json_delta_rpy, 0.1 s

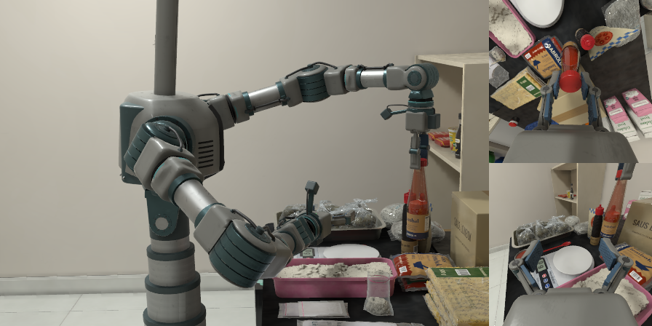R 414 33 179, 42 91 0, 91 -42 0, 96. L 639 147 279, -1 1 -100, 53 85 0, 35. Base. Camera 406 -1497 627, -13 97 -20, 99 13 -4

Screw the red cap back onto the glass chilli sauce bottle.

{"left": {"position": {"x": 0.5, "y": 0.4, "z": -15.4}, "grip": 0.26}}
